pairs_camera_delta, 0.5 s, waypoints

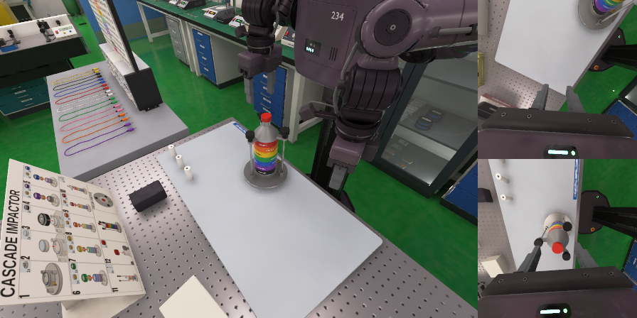R 61 -184 649, 7 72 69, 78 -47 41, 67. L 214 38 496, 7 71 70, 52 -62 58, 35. Base. Camera 652, -7 -71 -70

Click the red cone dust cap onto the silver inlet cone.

R: position x=-57 y=-64 z=+55 rotation rx=+0.3 ry=+0.1 rz=+0.0 | L: position x=-1 y=-1 z=+0 | base forward=+0 left=+0 turn_left=+0.0
